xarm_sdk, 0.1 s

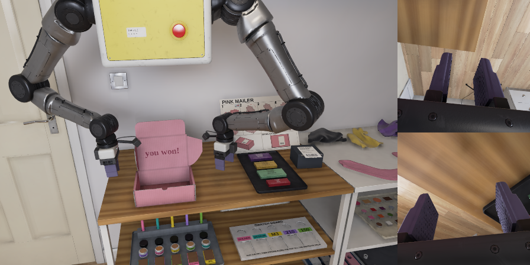R 166 -213 124, 0 0 -100, 84 -54 0, 74. L 43 209 175, 0 -3 -100, -99 -10 0, 30. Base. Camera -875 -98 677, 93 -1 -37, -2 -100 -3
right.set_servo_cartesian([166.1, -213.3, 124.5, 179.9, 0.2, 57.2])
right.set_gripper_position(668)
left.set_servo_cartesian([43.1, 209.1, 175.3, 179.8, -1.6, -84.0])
left.set_gripper_position(274)
base.move(0.0, 0.0, 0.0)

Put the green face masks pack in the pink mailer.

right.set_servo_cartesian([184.6, -264.2, 114.2, 179.8, 0.2, 65.9])
left.set_servo_cartesian([40.0, 207.3, 176.3, 180.2, -0.1, -84.0])
base.move(-0.1, -0.2, 0.0)
